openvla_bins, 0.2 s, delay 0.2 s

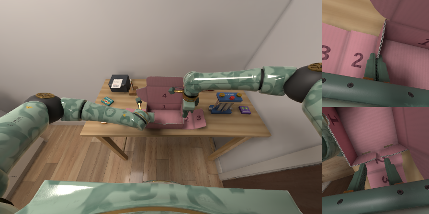R 129 27 603, -1 60 80, 12 -80 59, 39. L -86 50 664, 1 -1 100, 100 2 -1, 2. Base. Head 2 53. Camera 1409, 0 -60 -80

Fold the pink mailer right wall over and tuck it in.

142 129 126 129 155 176 90 128 128 128 128 128 128 1 128 128 128 128 128
